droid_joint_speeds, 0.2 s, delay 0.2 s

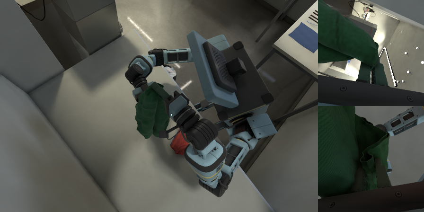R joints 106 21 -47 87 132 -60 -47, 517 44 381, -24 97 -4, -97 -24 1, 18. L joints 135 30 -40 88 98 -60 -78, 535 61 619, 41 -91 -8, 16 -1 99, 5. Torso joints 313. Base. Camera 639 322 1117, -18 -36 -92, -96 27 8

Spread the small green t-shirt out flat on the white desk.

[0.00, -0.01, 0.00, -0.01, 0.01, -0.02, -0.01, 0.96, 0.00, 0.00, 0.00, 0.00, 0.00, 0.00, 0.00, 1.00, 0.000, 0.000, 0.000, 0.00]
